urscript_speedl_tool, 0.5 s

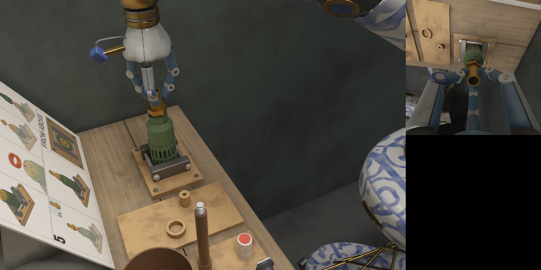R -114 376 598, 0 100 1, -3 -1 100, 18, tips 0 -17 146, 15 9 146, -14 8 147. Base. Camera 580, -3 63 78, 100 5 0

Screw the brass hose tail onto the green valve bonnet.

speedl(in_tool([0.000, 0.001, 0.000, 0.01, 0.00, 1.95]), a=5)
rq_move(249)
set_thumb([0.000, 0.000, 0.000])
set_index([0.000, 0.000, 0.000])
set_middle([0.000, 0.000, 0.000])
set_base([0.000, 0.000, 0.000])
